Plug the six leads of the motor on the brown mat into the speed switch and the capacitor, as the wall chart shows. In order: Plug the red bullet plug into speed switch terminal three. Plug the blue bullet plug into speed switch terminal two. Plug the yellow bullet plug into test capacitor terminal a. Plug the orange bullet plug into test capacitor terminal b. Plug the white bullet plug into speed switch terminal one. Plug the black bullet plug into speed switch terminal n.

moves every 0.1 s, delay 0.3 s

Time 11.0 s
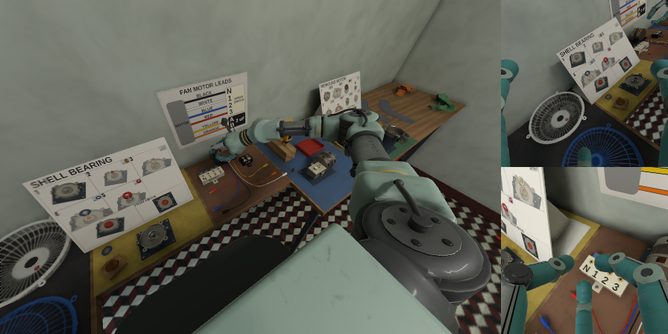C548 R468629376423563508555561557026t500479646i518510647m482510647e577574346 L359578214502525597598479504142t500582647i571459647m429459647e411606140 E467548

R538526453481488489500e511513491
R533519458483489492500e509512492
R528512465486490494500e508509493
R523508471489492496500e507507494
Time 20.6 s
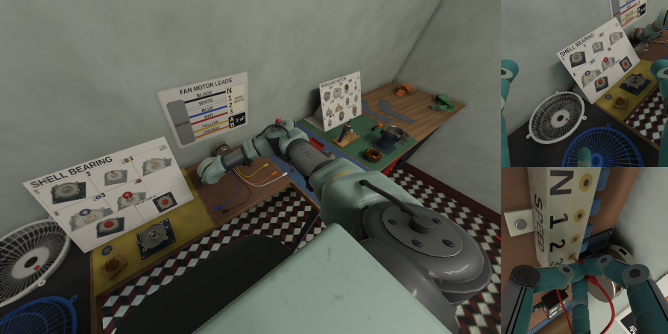C548 R459656391489567573490426567003t500492641i510500643m490500643e527582349 L359578214502525597598479504142t500582647i571459647m429459647e411606140 E467548

hold
hold
Ri480493486m522494486
hold
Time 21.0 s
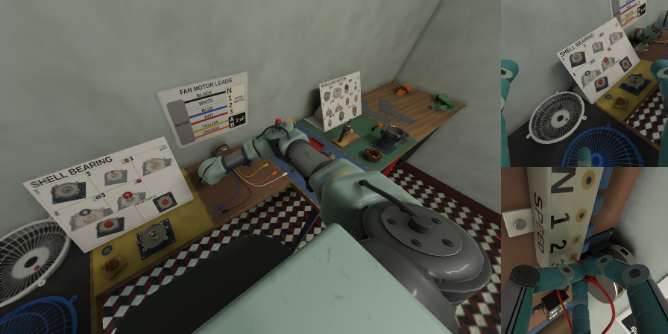C548 R459657391489567573490426566002t500492640i510500643m490500643e527582349 L359578214502525597598479504142t500582647i571459647m429459647e411606141 E467548

Rt500505497
hold
R501501499t500511493i473489479m528490478
R501503498t500512492i472489477m529490476
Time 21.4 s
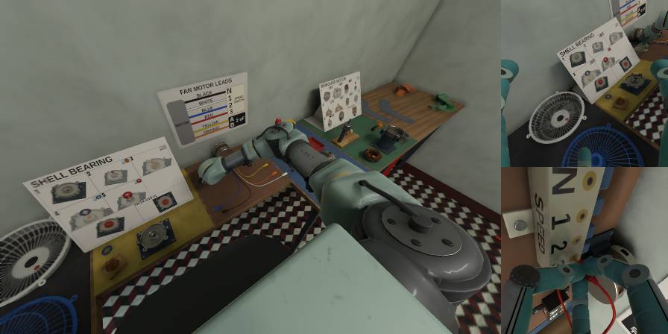C548 R459657392489567573490426566002t500492640i510500643m490500643e527582349 L359578214502525597598479504142t500582647i571459647m429459647e411606141 E467548

R501506497m529489477
R501508497500500500500
R501510497i471489477
R502510497
R502511497
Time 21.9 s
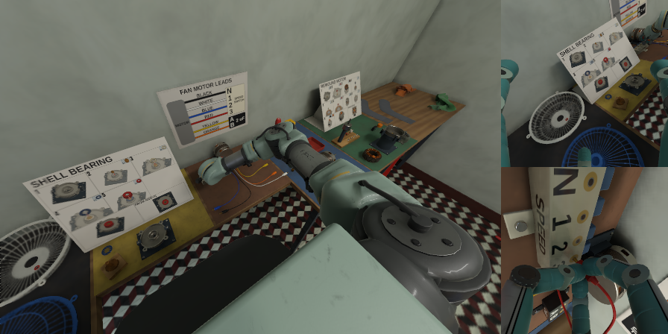C548 R459658391489567574490426566002t500493640i510500643m490500643e526583348 L359578214502525597598479504142t500582647i571459647m429459647e411606141 E467548

R502512497m529489476
hold
hold
hold
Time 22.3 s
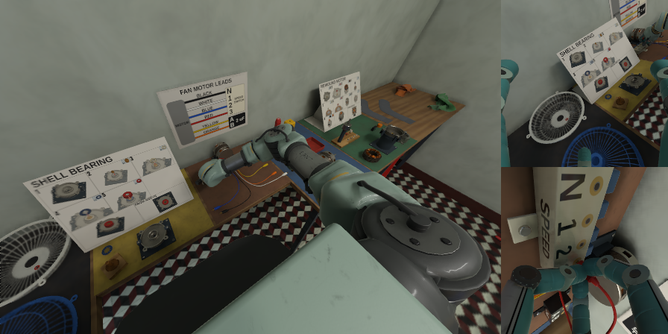C547 R459659391489566575490425565001t500494639i509501643m490501643e526584348 L359578215502525597598479504142t500582647i571459647m429459647e411606141 E467548

hold
R502502497t500509494i472488477m529488477
R502499496t500503498i479492485m521492485
R502496494t500493504i495501497m505501497
R502494492t500485508i508508503m493508503
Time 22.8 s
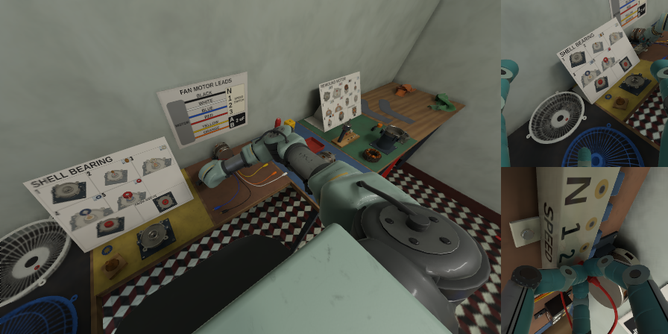C547 R459660391489566574490425565001t500495639i509501643m490501643e526585348 L359578215502525597598479504142t500582647i571459647m429459647e411606141 E467548

R503490488t500486506i510510503m491509503e501493502
R503485485t500488505i511510504m490511504
R505483477499501500500t500491503i505504502m495506502
R505479471497502501500m499502501
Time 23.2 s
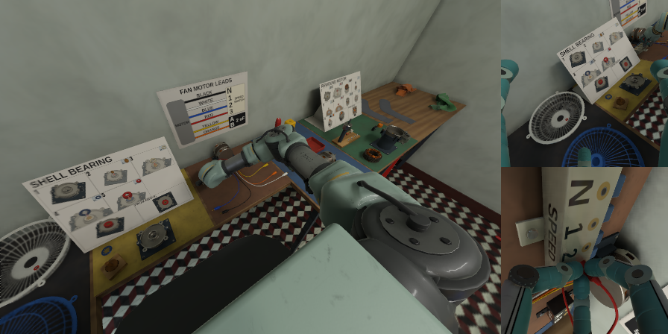C548 R459659389489567574490426566014t500485644i514507645m486506645e527584348 L359578214502525597598479504142t500582647i571459647m429459647e411606140 E467548

R506476464490504502500t500499500m501499500
R507476460483506503500t500501500e509480507
R508480460475508505500
R507485462469510506500t500501500
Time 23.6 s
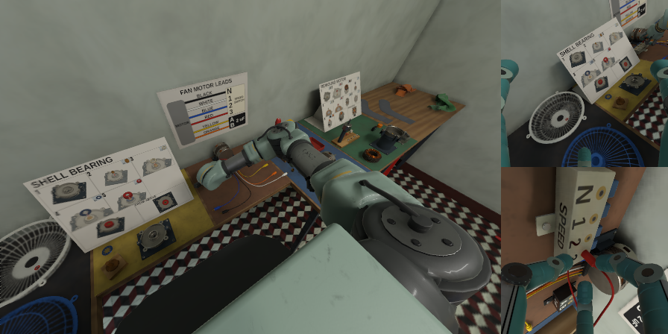C548 R461654381490569571492428569029t500477647i519511647m481511647e529581349 L359579214502525597598479504142t500582647i571459647m429459647e411607140 E467548

R507491466465512507500
R506494469463513507500
R506497471462513507500
R506498473462513508500
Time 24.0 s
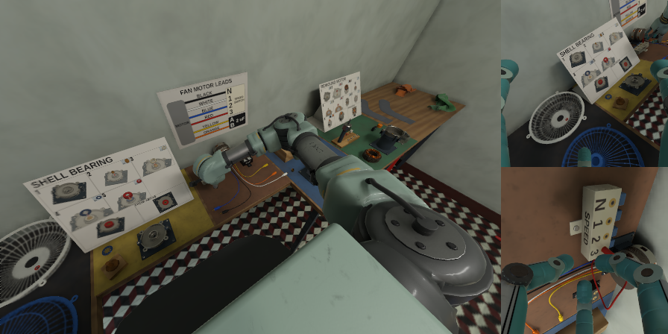C548 R463649368491587549503451587027t500478647i519511647m482511647e533575352 L359579214502525597598479504142t500582647i571459647m429459647e411607141 E467548

R506499475462513508500
R506501476463513508500
R506503477463513508500
R507505478463512508500
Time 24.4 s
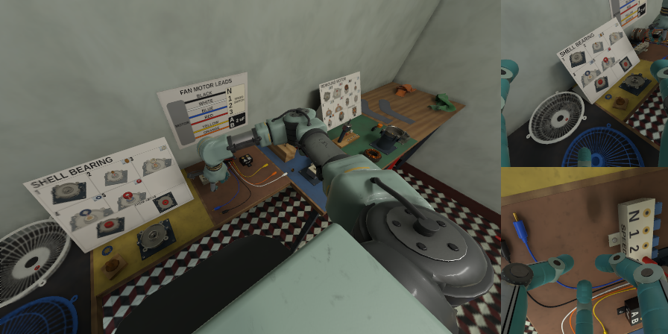C548 R464650358489599511519491598027t500478647i519511647m482510647e540574352 L359579214502525597598479504142t500582647i571459647m429459647e411607140 E467548

R507507480462513508500
R508511482463512508500
R507517485466512507500
R506523488470510507500
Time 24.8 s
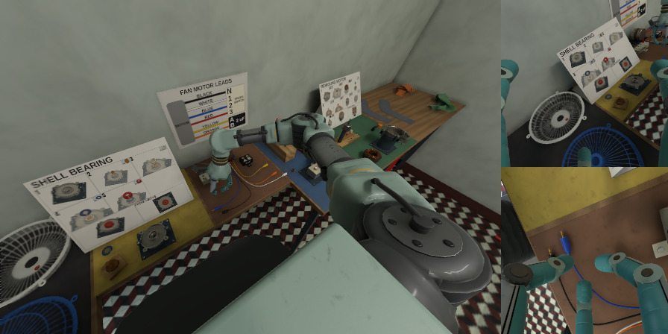C548 R466651350480594473531532590027t500478647i519511647m482510647e545578351 L359579214502525597598479504142t500582647i571459647m429459647e411607140 E467548

R503527489478507505500
R500529491486505503500
R500522493
hold
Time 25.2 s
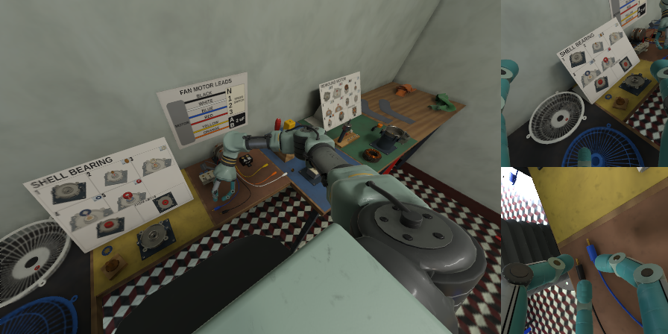C548 R467657345469578446537562569027t500478647i519511647m482510647e546588348 L359579214502525597598479504142t500582647i571459647m429459647e411607140 E467548

hold
hold
hold
R498502494500496501500
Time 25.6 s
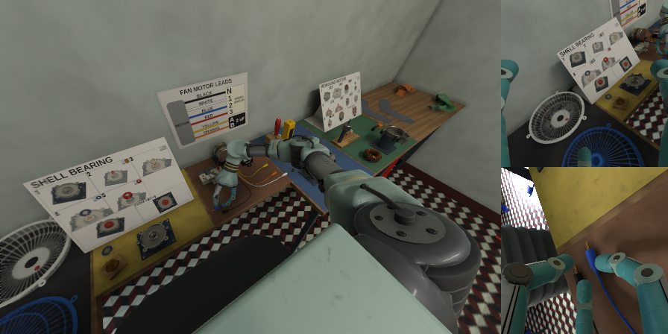C548 R467663343467575442538567564027t500478647i519511647m482510647e545593346 L359579214502525597598479504142t500582647i571459647m429459647e411607140 E467548

R495505489500494501500
R494510487500494501500
R496512490
R500510495
R501506498
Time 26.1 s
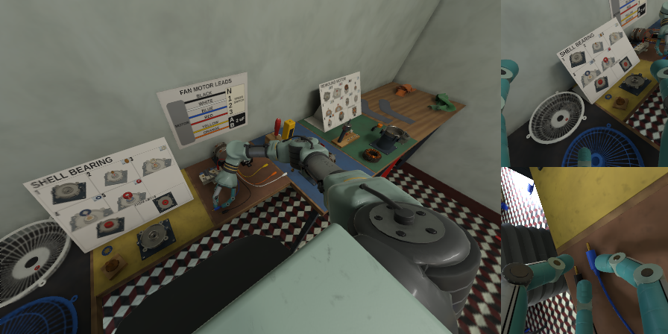C548 R466664341469574441535567566027t500478647i519511647m482510647e542594346 L359579214502525597598479504142t500582647i571459647m429459647e411607140 E467548

R502502500500506500500
R502500499500513500500
R502500499500519500500m500501500
R502499499500521501500
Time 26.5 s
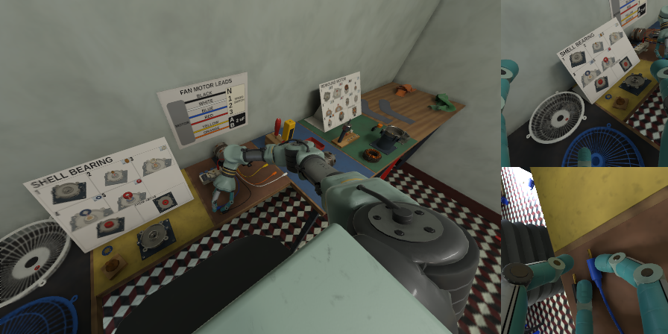C548 R465667339470574441534567566027t500478647i519510647m482510647e541596345 L359579214502525597598479504142t500582647i571459647m429459647e411607140 E467548

R502499499500522501500m499502500
R502499499500522500500i500502500
R501500499500522500500
R501500499500522500500
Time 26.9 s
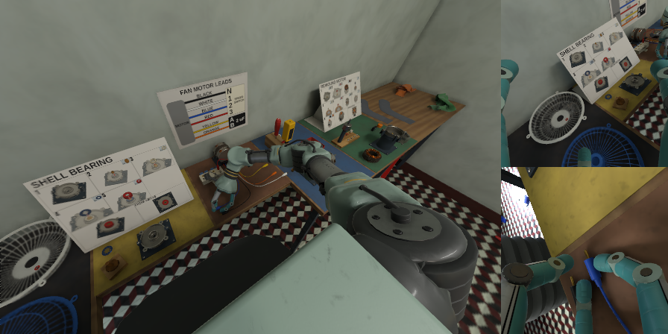C548 R465667340459574447546567559026t500478647i518510647m482510646e550596345 L359579214502525597598479504142t500582647i571459647m429459647e411607141 E467548

R501500499500522500500
R502500499500521500500i501502501m499502501
R502504499500515501500
R501507499i501503501
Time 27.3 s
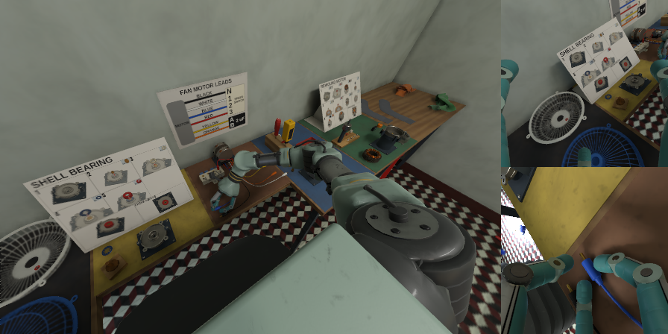C548 R464667340448575459559567546026t500478647i518510646m482510646e558595344 L359579214502525597598479504142t500582647i571459647m429459647e411607141 E467548

R501508499
Rm498504502
Ri502506502
Ri502507502m498507503
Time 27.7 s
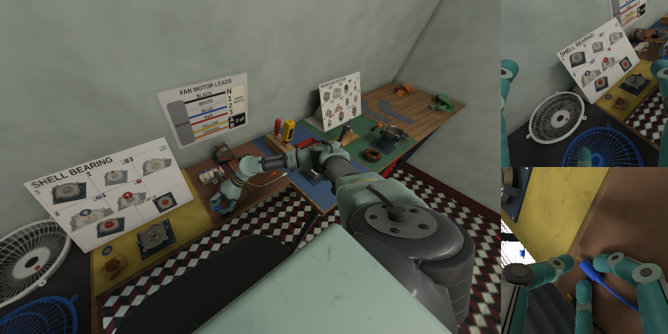C548 R464668340441574468565567536025t500478647i518508646m482508645e561595344 L359579214502525597598479504142t500582647i571459647m429459647e411607141 E467548

Ri502508503
Ri503509503m498508503
Rt500499500i487495496m513496497
Ri486495494m514495495
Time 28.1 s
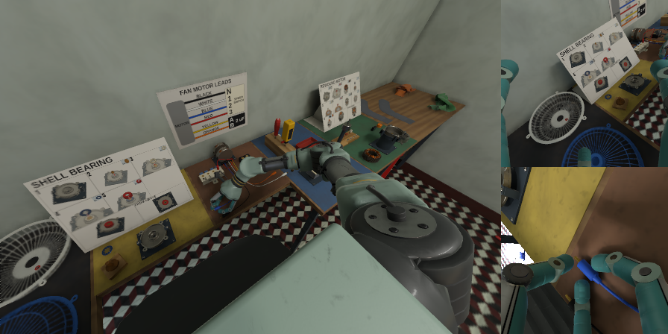C547 R464668341441574468565567536024t500478647i517507645m482507645e561596344 L359579215502525597598479504142t500582647i571459647m429459647e410607141 E467548

Ri486495495
Ri495501499m505501499
Ri497503500m505503500
Ri497503501
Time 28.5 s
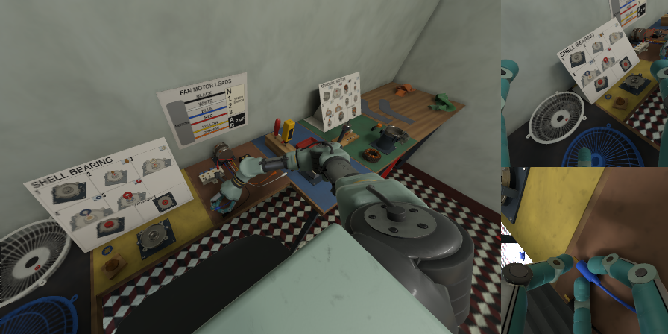C548 R464669340441574468565567536015t500477647i511503643m488502643e561596343 L359579215502525597598479504142t500582647i571459647m429459647e411607141 E467548

Ri497503501
hold
hold
hold
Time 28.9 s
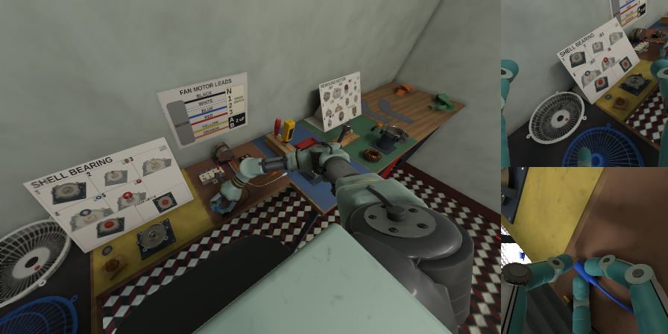C548 R464669340441574468565567536015t500477647i511503644m488502644e561596343 L359578214502525597598479504142t500582647i571459647m429459647e411607141 E467548

Rt500506499i503505502m498506502
Rt500508500i502504502m499505502
Rt500506497i495500498m506501498
Rt500510494i486495493m515496493
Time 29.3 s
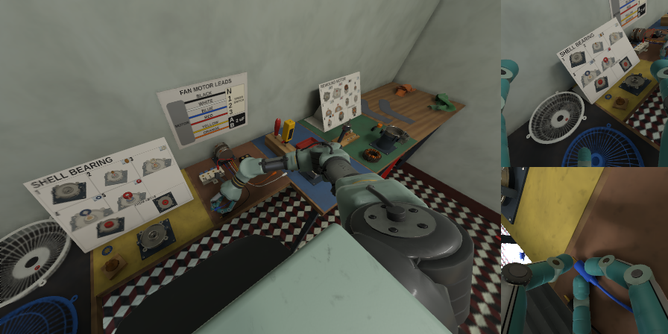C548 R464669340441574468565567536015t500477647i511503644m488503644e561596343 L359579214502525597598479504142t500582647i571459647m429459647e411607141 E467548

Rt500515490i477490485m523491485
Ri477491485m523491485
R501499499t500510495i477492485
R501494499t500508496m523493485
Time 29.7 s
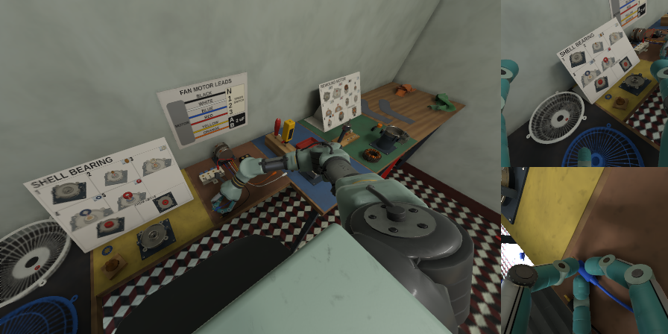C548 R464669340441574468565567536007t500488643i511501644m489501644e561596343 L359579214502525597598479504142t500582647i571459647m429459647e411607141 E467548

R501486499
R500474500502499499500m523495486
R500464502505497497500t500506497i477493485
R499459504511492494500m523495485
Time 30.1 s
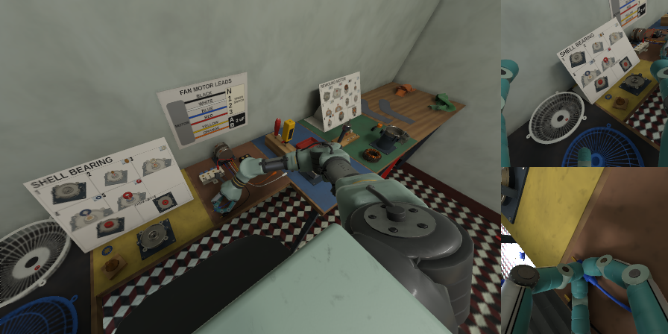C548 R465669340441574468565567536003t500491641i510500643m490500643e562595343 L359579214502525597598479504142t500582647i571459647m429459647e411607141 E467548

R497460509517488491500
R495466514522484489500m524495485
R493473519526482487500t500505497i477494485
R493480523528481486500
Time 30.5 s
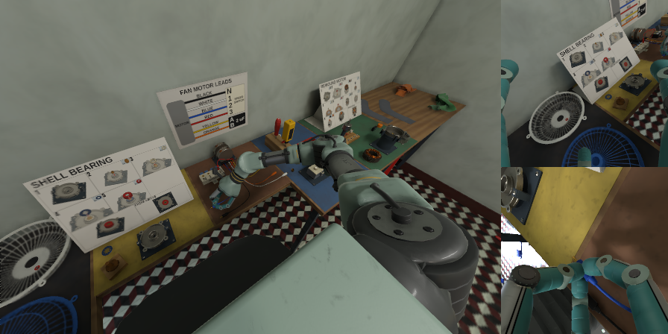C548 R464658341445578470565562543003t500492641i510500643m490500643e561586347 L359578214502525597598479504142t500582647i571459647m429459647e411607140 E467548

R492485525530480485500t500507496m523496485
R492489527530480485500
R492491527530480485500
R492493529530480485500
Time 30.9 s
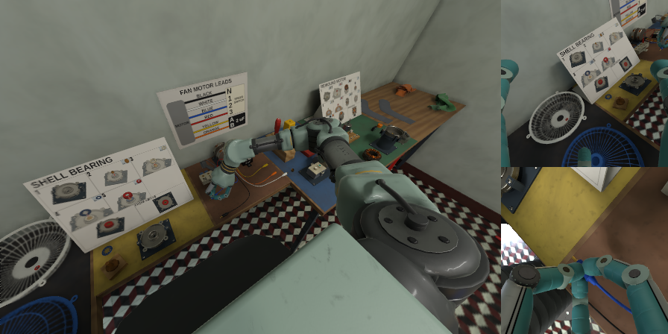C548 R462651347461591485561537570003t500492641i510500643m490500643e552576352 L359579214502525597598479504142t500582647i571459647m429459647e411607140 E467548

R492494529530480485500e460484501
R492495530530480485500e463485500
R492496530530481485500
R492498532530481486500m524496485
